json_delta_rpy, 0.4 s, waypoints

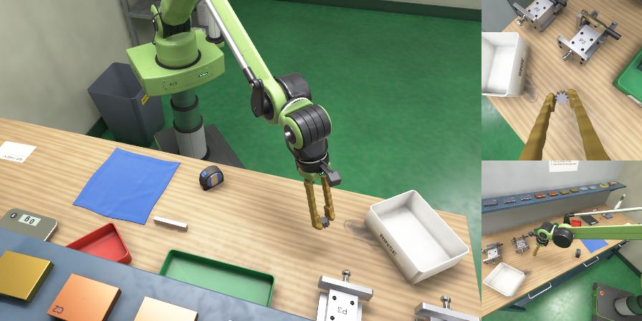R 1059 -3 124, 37 6 -93, 14 -99 -1, 26. Camera 1351 -375 837, -59 30 -75, 48 88 -2

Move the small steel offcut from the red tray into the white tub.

{"arm": {"position": {"x": 66.5, "y": 139.7, "z": 6.1}, "rotation": {"roll": 0.8, "pitch": -6.6, "yaw": 1.6}, "grip": 0.14}}
